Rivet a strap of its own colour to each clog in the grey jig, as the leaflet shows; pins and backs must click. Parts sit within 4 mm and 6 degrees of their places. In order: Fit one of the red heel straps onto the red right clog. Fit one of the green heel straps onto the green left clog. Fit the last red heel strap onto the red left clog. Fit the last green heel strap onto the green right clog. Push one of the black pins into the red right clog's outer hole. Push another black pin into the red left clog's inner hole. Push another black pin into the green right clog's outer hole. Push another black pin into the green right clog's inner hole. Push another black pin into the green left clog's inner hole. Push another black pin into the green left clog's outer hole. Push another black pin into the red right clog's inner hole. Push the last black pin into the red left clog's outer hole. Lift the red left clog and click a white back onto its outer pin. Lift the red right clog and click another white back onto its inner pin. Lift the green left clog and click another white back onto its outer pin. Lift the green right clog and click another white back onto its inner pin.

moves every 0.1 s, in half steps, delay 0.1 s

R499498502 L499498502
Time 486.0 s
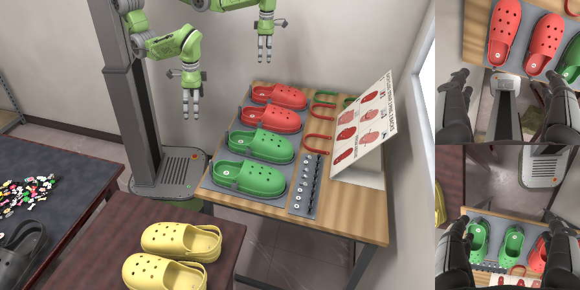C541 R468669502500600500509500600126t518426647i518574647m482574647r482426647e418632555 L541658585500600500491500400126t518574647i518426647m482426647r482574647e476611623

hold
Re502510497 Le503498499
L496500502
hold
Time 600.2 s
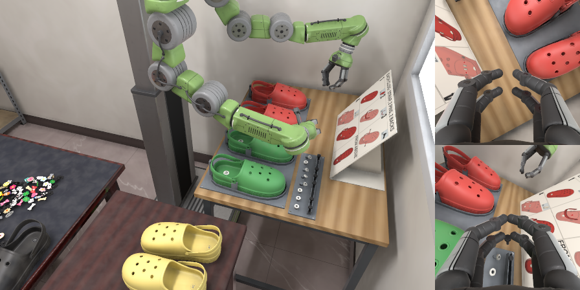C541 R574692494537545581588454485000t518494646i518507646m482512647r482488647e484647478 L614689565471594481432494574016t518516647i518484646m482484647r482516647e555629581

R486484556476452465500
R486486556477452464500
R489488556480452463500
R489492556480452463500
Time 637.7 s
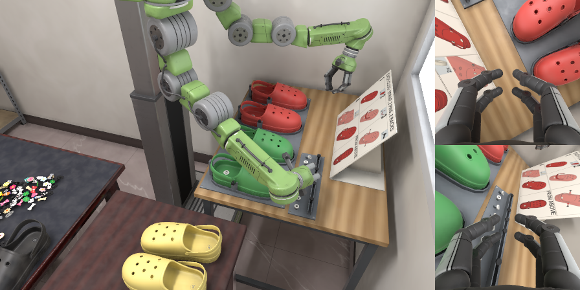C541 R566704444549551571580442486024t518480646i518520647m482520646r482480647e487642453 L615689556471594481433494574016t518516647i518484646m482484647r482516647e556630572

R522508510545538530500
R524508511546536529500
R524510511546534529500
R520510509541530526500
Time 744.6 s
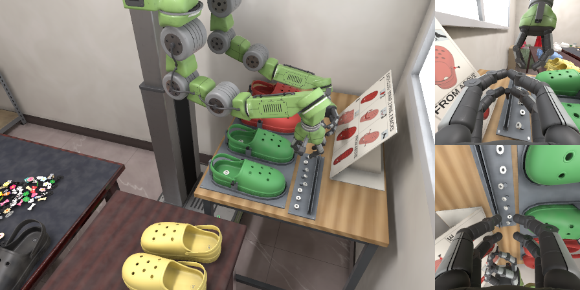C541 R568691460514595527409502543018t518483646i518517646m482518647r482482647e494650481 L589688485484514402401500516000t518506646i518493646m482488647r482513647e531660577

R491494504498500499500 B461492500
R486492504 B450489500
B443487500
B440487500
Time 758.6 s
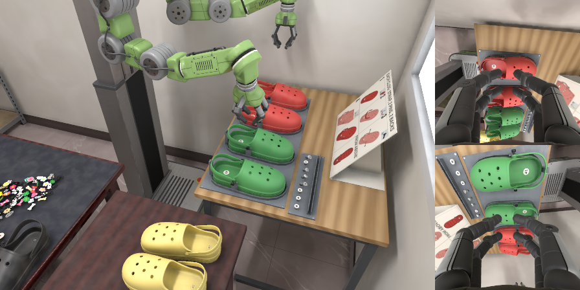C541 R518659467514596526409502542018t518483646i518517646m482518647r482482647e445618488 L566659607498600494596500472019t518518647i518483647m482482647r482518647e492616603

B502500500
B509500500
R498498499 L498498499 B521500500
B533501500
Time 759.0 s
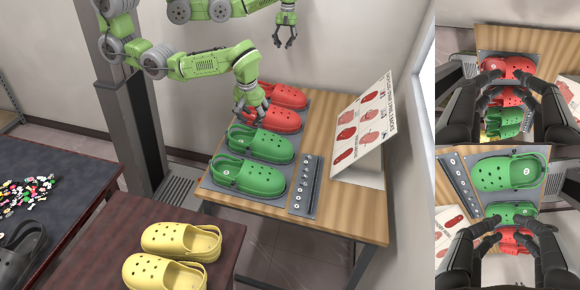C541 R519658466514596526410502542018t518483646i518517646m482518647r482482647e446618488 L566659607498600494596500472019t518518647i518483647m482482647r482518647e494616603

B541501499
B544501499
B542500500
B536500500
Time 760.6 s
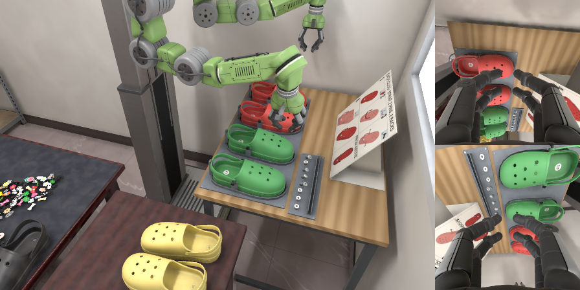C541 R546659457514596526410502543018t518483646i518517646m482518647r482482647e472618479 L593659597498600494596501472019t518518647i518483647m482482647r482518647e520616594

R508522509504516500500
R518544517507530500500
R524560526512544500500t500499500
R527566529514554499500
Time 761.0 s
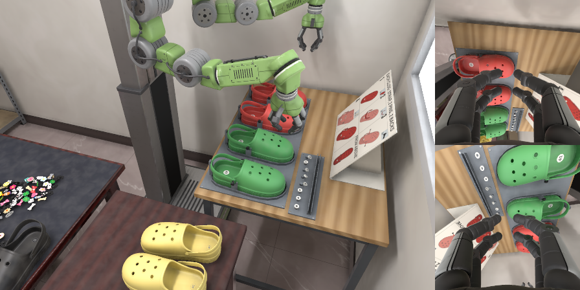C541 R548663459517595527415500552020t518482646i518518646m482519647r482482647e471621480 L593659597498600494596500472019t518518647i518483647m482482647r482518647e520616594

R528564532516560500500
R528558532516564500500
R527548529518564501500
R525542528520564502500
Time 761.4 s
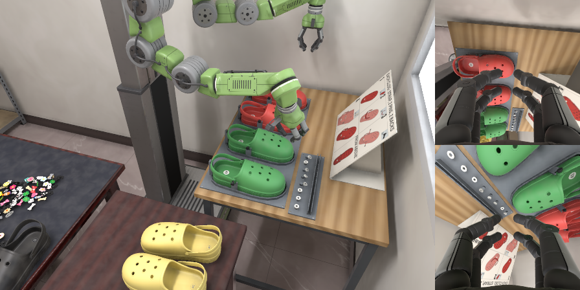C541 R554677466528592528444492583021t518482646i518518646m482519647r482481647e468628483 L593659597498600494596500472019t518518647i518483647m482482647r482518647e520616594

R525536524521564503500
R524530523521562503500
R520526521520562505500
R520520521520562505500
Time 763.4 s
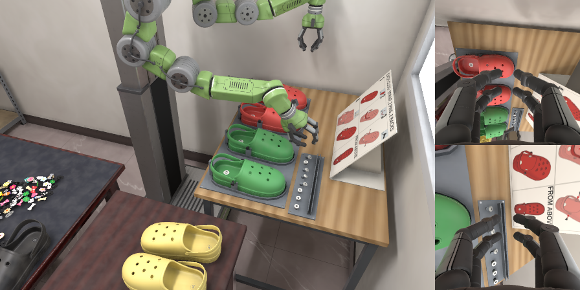C541 R574696480560580501575445464021t518481646i518518646m482519647r482481647e462633493 L593659597498600494596500472019t518518647i518483647m482482647r482518647e520616594

R504516500531556490500
R503518499531558490500
R501520498532558488500
R501520498533556487500
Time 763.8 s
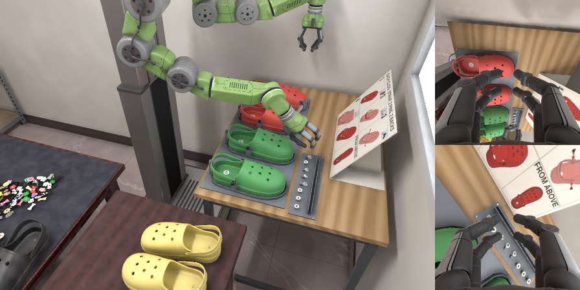C541 R576700480563577493548454425021t518481646i518518646m482519647r482481647e461633494 L593659597498600494596500472019t518518647i518483647m482482647r482518647e520616594

R500522496533554487500
R500526496534554485500
R500526496532554484500
R500528496532550484500
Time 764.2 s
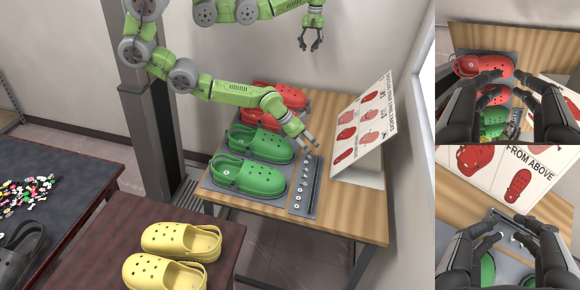C541 R577705479566574485509473404021t518481646i518518646m482519647r482481647e462635495 L593659597498600494596500472019t518518647i518483647m482482647r482518647e520616594

R499526495528544484500
R498522496524538486500
R497514498518526489500
R499508497511518493500
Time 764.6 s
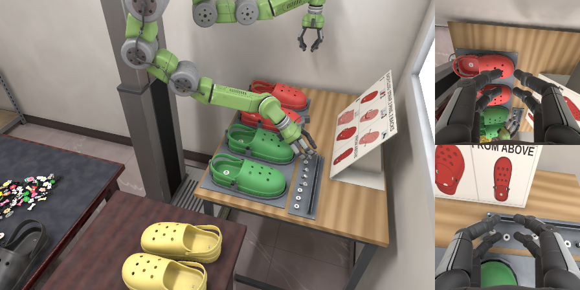C541 R577710478567571478475494403021t518481646i518518646m482519647r482481647e462638496 L593659597498600494596500472019t518518647i518483647m482482647r482518647e520616594

hold
hold
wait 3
R497500498
hold
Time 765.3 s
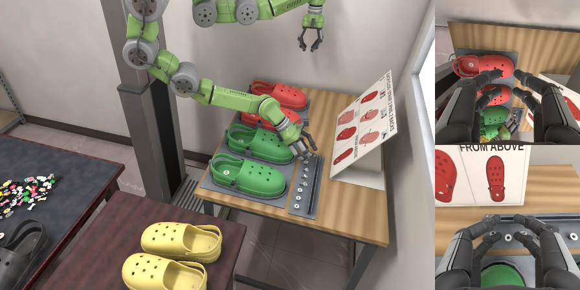C541 R577711478568570476467500405021t518481646i518518646m482519647r482481647e463639496 L593659597498600494596500472019t518518647i518483647m482482647r482518647e520616594

R497498498
hold
R498498499
hold
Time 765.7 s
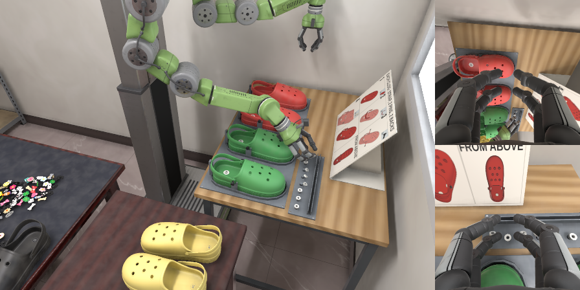C541 R577711477568570476467500405021t518481646i518518646m482519647r482481647e462639496 L593659597498600494596500472019t518518647i518483647m482482647r482518647e520616594

R498504499
R500512500
R500520500503502499500
R500524500
R500524500
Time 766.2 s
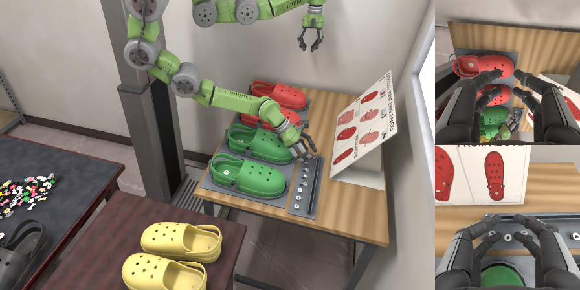C541 R577714478568570476467500406021t518481646i518518646m482519647r482481647e464640496 L593659597498600494596500472019t518518647i518483647m482482647r482518647e520616594

R500520500
R498514499
R498508499
hold
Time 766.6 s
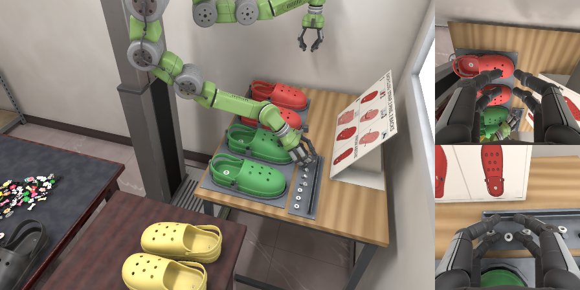C541 R578719478568570476466501406021t518481646i518518646m482519647r482481647e466641496 L593659597498600494596500472019t518518647i518483647m482482647r482518647e520616594

R498500499
Rt500502500i500498500m500497500r500503500
Rt500504500i500496500m500495500r500505500
Rm500495500
Rt500504500i500496500m500495500r500505500
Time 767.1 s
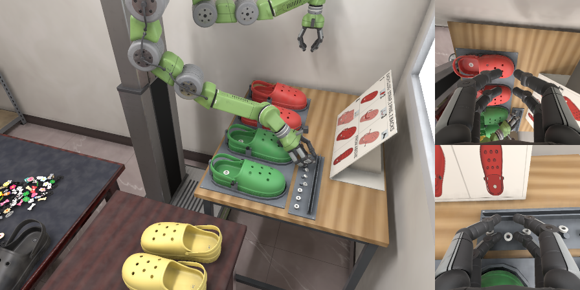C541 R578719477568570476467501406018t518483646i518517646m482517647r482483647e466641496 L593659597498600494596500472019t518518647i518483647m482482647r482518647e520616594

Rt500504500i500496500m500495500r500505500
Rt500504501i500496501m500499500r500501500
Rt500504500i500496500r500500499
Rt500505500i500495500m500500499r500500499
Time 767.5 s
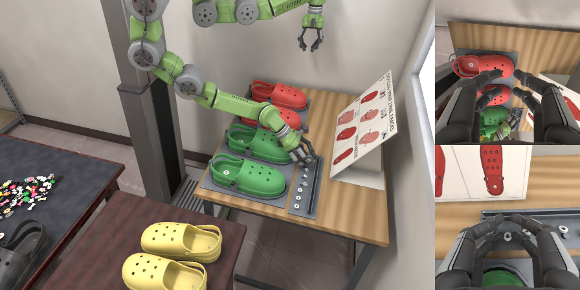C541 R578719477568570476467501406008t518488646i518512646m482514648r482486647e466641496 L593659597498600494596500472019t518518647i518483647m482482647r482518647e520616594

Rt500505500i500494500
Rt500505500i500495500
Rt500500499i500499499m500497499r500502499
Rt500503498i500495497m500492498r500507498
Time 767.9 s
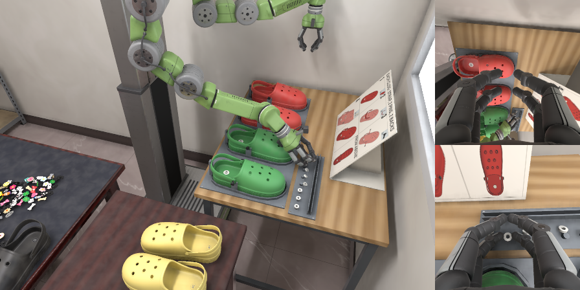C541 R578719477568570476467501406000t518493647i518507647m482515647r482485647e466641496 L593659597498600494596500472019t518518647i518483647m482482647r482518647e520616594

Rt500506496i500490494m500487495r500512495
R497494501t500508496i500488494m500486494r500514494
R497490501t500502499i500497499m500495498r500505498
R498486499
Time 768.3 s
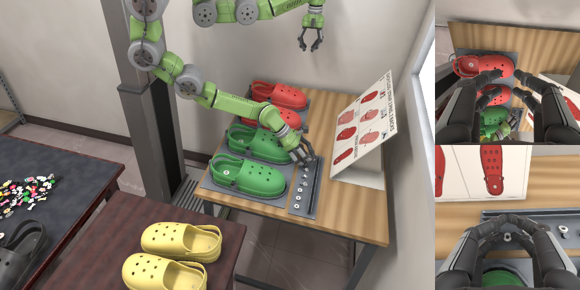C541 R578719478568570476467501406000t518494645i518506645m482513646r482487646e466641496 L593659597498600494596500472019t518518647i518483647m482482647r482518647e520616594

R497484498t500501500i500498500
R498484499i500498499
R498488499
R497494501i500497498
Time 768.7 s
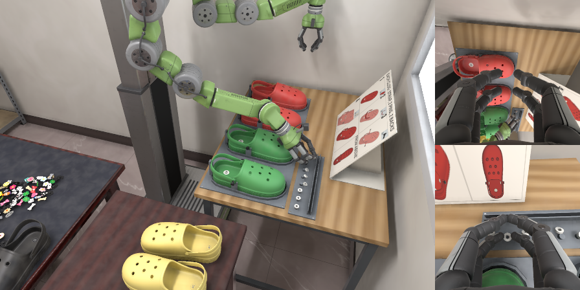C541 R578716477568570476467501406000t518493646i518507646m482513646r482486646e465640496 L593659597498600494596500472019t518518647i518483647m482482647r482518647e520616594

R498496499
Ri500497499
hold
Li500499500
Lt500511503i500489503m500489503r500511503
Lt500538503i500461503m500462503r500538503
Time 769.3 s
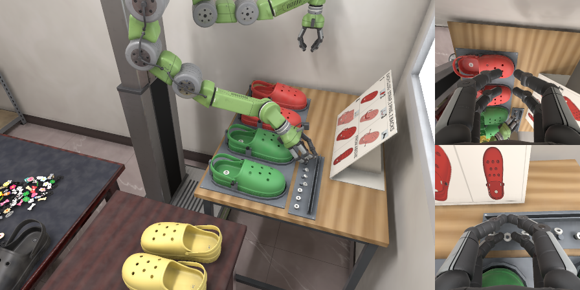C541 R578715477568570476467501406000t518493646i518507646m482513646r482486646e464640496 L593659597498600494596500472019t518518647i518483647m482482647r482518647e520616594

Lt500564493i500433493m500433493r500567493
Lt500569479i500427480m500428480r500572480
Lt500549478i500447478m500447478r500553478
Lt500522485i500473483
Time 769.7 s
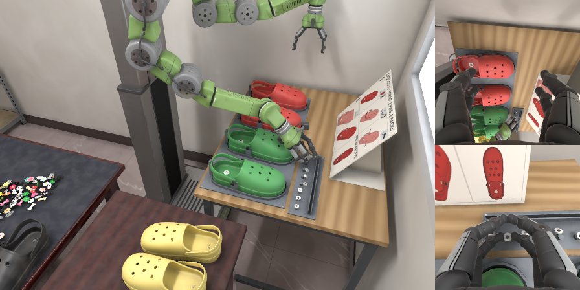C541 R578715477568570476467501406000t518493646i518507646m482513646r482486646e464640496 L593659597498600494596500472126t518577643i518425645m482425645r482575645e520616594

Lt500508493
Lt500508493m500497497r500503497
Lt500509492
R499492497 L492508498502494501500t500486510i500505503m500505503r500495503
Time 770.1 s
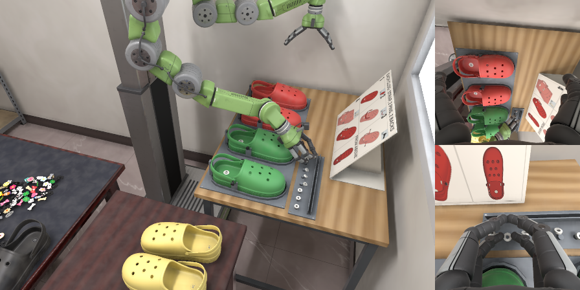C541 R578715477568570476467501406000t518493646i518507646m482513646r482486646e464640496 L593659597498600494596500472126t518598631i518399629m482398629r482602629e520616594

R504474489 L477530496504480500500t500489509i500511506m500511506r500489506
R511454474 L461552491509466501500t500489508i500513508m500513508r500487508
R518436457 L450566490513454501500t500495503i500513508m500512508r500488508
R524426447 L449572489515444502500t500496503i500505504m500505504r500495504
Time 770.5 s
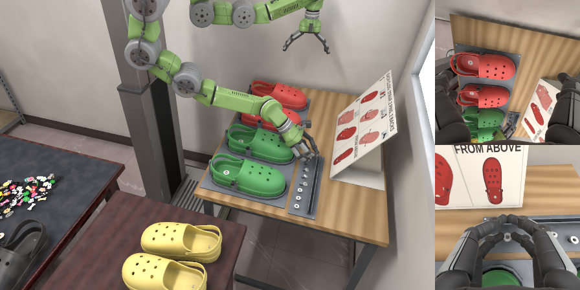C541 R579710475568570476467501406000t518493646i518507646m482513646r482486646e464639495 L589666597498600497599502485126t518589637i518408635m482407634r482593634e515620593

R529424443503500499500 L451572485514440504500t500498502i500504503m500505504r500495504
R527434449 L453566485514438504500t500498502i500502502m500504503r500496503
R519454463 L459560483513436505500t500498501i500505503m500507504r500493504
R511472476 L460552486512436507500t500499500i500501500m500502501r500498501
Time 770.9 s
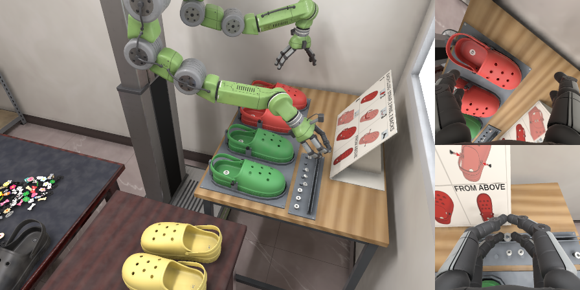C541 R585695464568570478467502406000t518493646i518507646m482513646r482486646e468634492 L579681594495600507596503529126t518585640i518414639m482414640r482586640e505627590

R503486490 L460544489514438508500t500499500i500501500
L459538490514438508500i500499500
L456534493515438511500
L455528497514440512500
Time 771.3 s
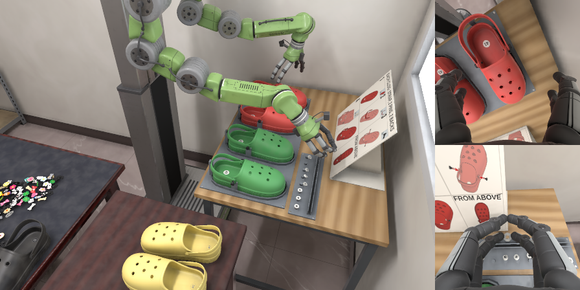C541 R587692461568570477467502406000t518493646i518507646m482513646r482486646e470633491 L570691592485598512572503569126t518584640i518416640m482416641r482584641e503627588

L458522501511448513500
L461518503509458512500
L471510502507472508500
L483504502504484505500
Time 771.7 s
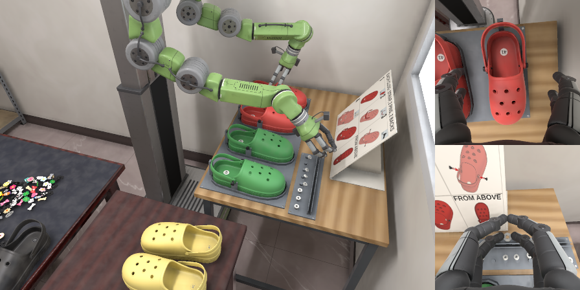C541 R587692461568570477467502406000t518493646i518507646m482513646r482486646e470633491 L561696592471595512540501592126t518583640i518416641m482416641r482584641e503625588

L490502501502492504500
hold
hold
hold
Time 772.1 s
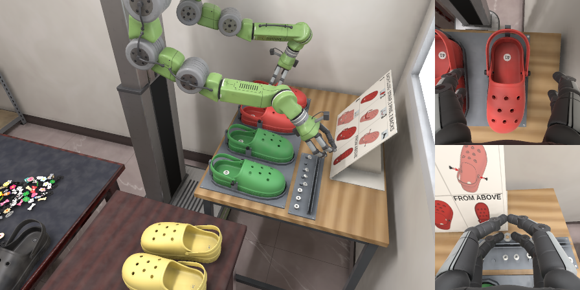C541 R587692461568570477467502406000t518493646i518507646m482513646r482486646e470633491 L559697592467594512533500595126t518583640i518416641m482416641r482584641e503625588

hold
hold
L499498502
hold
hold
L498500499
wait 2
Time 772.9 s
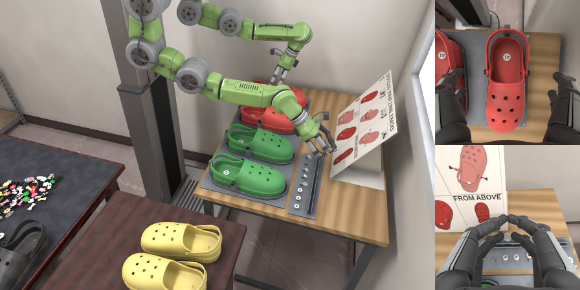C541 R587692461568570477467502406000t518493646i518507646m482513646r482486646e470633491 L559697592467594512533500594126t518583640i518416641m482416641r482584641e504625588

L497508501
L498522499
L498534499499500497500
L500540500
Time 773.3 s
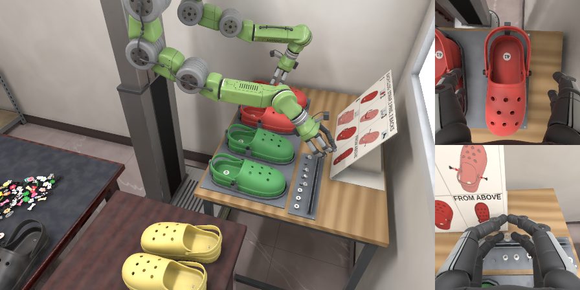C541 R587692461568570477467502406000t518493646i518507646m482513646r482486646e470633491 L559700592467594512533500594126t518583640i518416641m482416641r482584641e504626588

L500542500
L500540500
L498536499
L498530499
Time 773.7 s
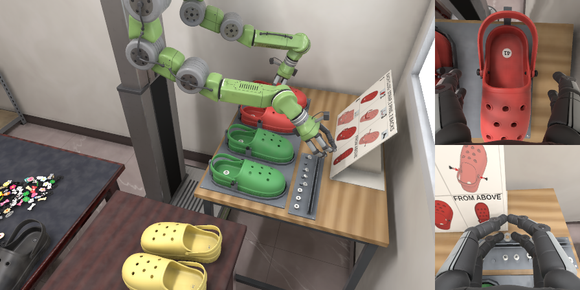C541 R587692461568570477467502406000t518493646i518507646m482513646r482486646e470633491 L560710592468594511533500594126t518583640i518416641m482416641r482584641e505630588

L498524499
L498520499
L498514499
L497508501
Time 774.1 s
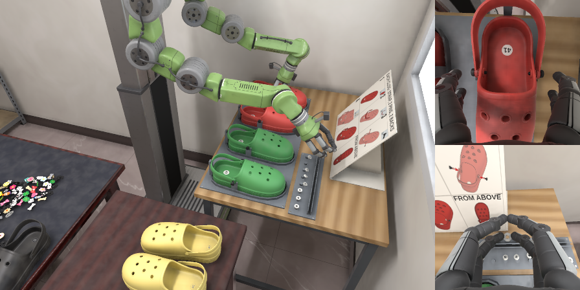C541 R587692461568570477467502406000t518493646i518507646m482513646r482486646e470633491 L560715592468594511533500594126t518583640i518416641m482416641r482584641e506632588

hold
L497500501
Lt500500501i500503502m500502501r500498501
Lt500494504i500507504m500505503r500495503
Lt500491506
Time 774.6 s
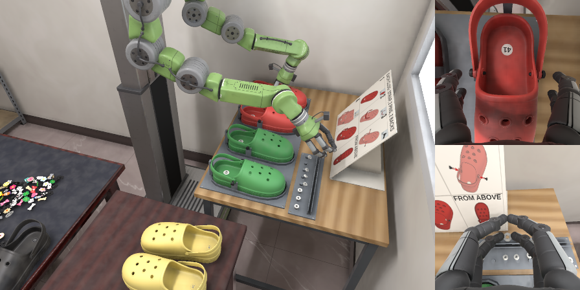C541 R587692461568570477467502406000t518493646i518507646m482513646r482486646e470633491 L560716592468594511533500594126t518584641i518417641m482417641r482583641e506632588

Lt500495503i500506504m500504503r500496503
Lt500498502i500505503m500504503r500496503
Lt500499501i500504502m500505503r500495503
Lt500498501
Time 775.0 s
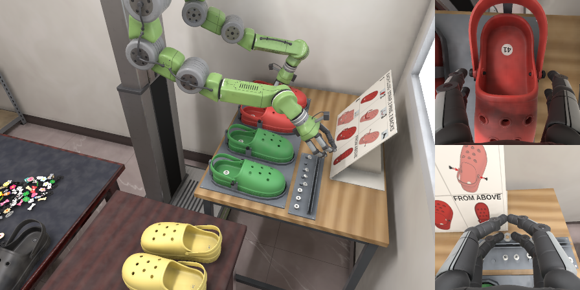C541 R587692461568570477467502406000t518493646i518507646m482513646r482486646e470633491 L560716592468594511533500594126t518577645i518424646m482422645r482578645e506632588

Lt500499500i500505502m500505502r500495502
Lt500491502i500516505m500517505r500483505
L498496499t500499500i500501501m500502501r500498501
L498494499t500492503i500512503m500513504r500487504
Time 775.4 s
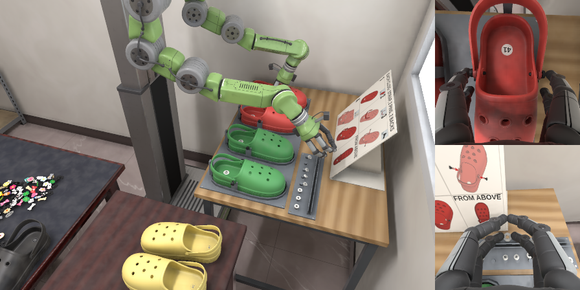C541 R587692461568570477467502406000t518493646i518507646m482513646r482486646e470633491 L560716592468594511533500594124t518572647i518432649m482432649r482568649e506632588

L498494499t500479505i500535504m500533504r500467504
Lt500456504i500566495m500565495r500435495
L499496502t500445498i500581482m500576480r500424480
L499498502t500445497i500580480r500428479
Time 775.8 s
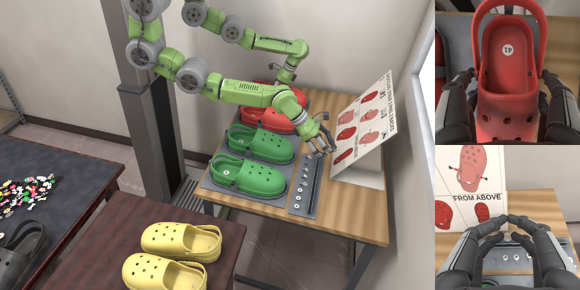C541 R587692461568570477467502406000t518493646i518507646m482513646r482486646e470633491 L560715591468594512533499594111t518565649i518438650m482447652r482554652e506632588

Li500579481
Li500579480m500571479
hold
hold
hold
hold
hold
hold
hold
hold
hold
hold
hold
hold
hold
hold
hold
hold
hold
Lt500447497
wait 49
L499490502
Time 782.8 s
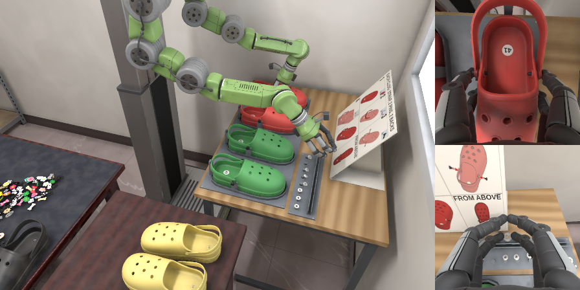C541 R587692461568570477467502406000t518493646i518507646m482513646r482486646e470633491 L560715591468594512533499594111t518564649i518438650m482447652r482553652e506632588

L499480502
L499468502
L497458501
L497446501
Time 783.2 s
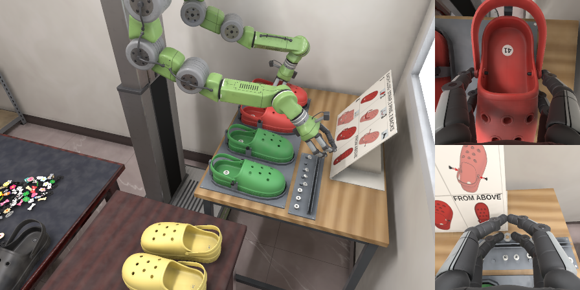C541 R587692461568570477467502406000t518493646i518507646m482513646r482486646e470633491 L560711591468594511533500594111t518564649i518438650m482447652r482553652e505631588

L500438500500500500500
L506436490496498500500
L514436476490494497500
R498498499 L524440454482488494500
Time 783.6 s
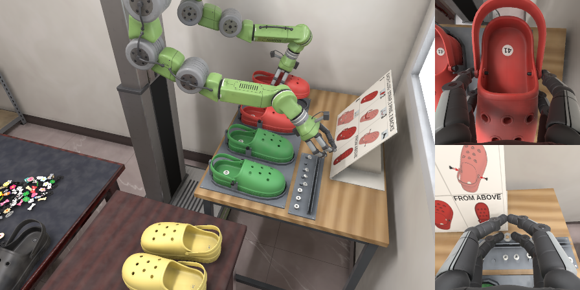C541 R587692461568570477467502406000t518493646i518507646m482513646r482486646e470633491 L561698590469595509532502595110t518564649i518438650m482447652r482554652e504626588

L535446435473482494500
L546454416466478492500
L553458404460472489500
L556458396458470489500e523492497
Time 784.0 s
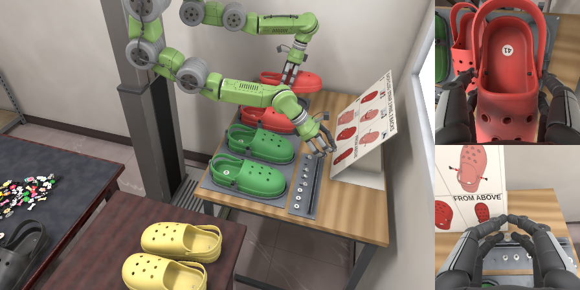C541 R587692461568570477467502406000t518493646i518507646m482513646r482486646e470633491 L570688574475596485519520596111t518564649i518438650m482447652r482554652e508619588

Re503496499 L554456395455468490500m499571479r499429479e518500497
L550454393453466489500m499571479r499429479
R496492502 L549452395453466489500m499571479r499429479
R480476514496504495500 L548454394450468490500m499571479r499429479
